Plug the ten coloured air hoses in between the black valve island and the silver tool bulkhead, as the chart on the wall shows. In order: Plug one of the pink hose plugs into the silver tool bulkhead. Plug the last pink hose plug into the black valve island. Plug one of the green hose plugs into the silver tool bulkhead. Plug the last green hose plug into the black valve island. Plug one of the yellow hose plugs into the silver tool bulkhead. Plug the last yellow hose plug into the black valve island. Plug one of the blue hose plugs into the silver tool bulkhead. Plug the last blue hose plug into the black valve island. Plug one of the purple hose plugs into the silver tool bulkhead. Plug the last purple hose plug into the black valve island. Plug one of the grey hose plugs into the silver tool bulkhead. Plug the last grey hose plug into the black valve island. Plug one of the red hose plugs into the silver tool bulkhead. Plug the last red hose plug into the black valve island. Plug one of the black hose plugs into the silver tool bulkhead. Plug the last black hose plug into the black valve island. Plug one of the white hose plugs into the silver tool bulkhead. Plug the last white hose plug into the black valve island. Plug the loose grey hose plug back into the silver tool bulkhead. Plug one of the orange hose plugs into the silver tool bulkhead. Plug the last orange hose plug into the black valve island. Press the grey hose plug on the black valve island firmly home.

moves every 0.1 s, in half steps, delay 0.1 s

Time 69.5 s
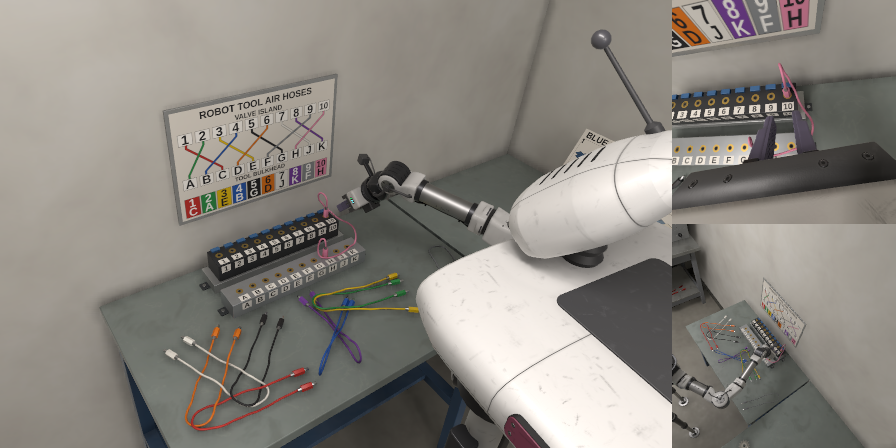C537 R517715555452574547570500571024e617683473

R571516406478454469500
R569530410480450467500
R560538426480448465500
R547540443484448461500
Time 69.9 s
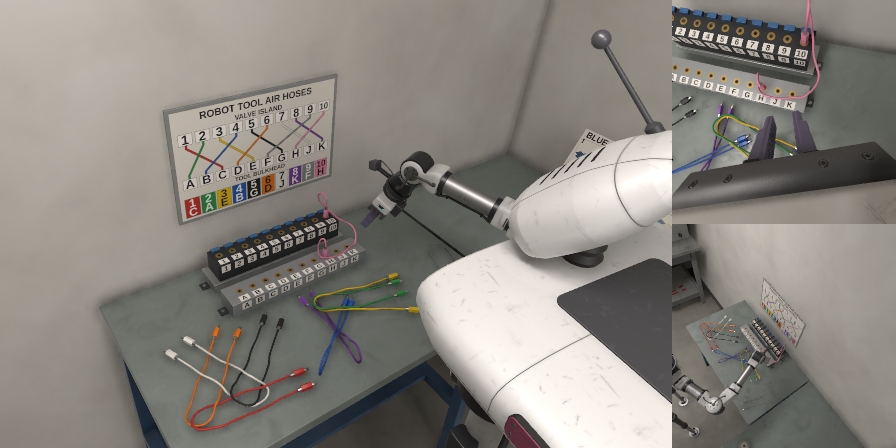C537 R531716536459589521544499590024e626678467

R536542460488448459500
R532542466492446458500
R534546466496446458500
R538552460500448458500
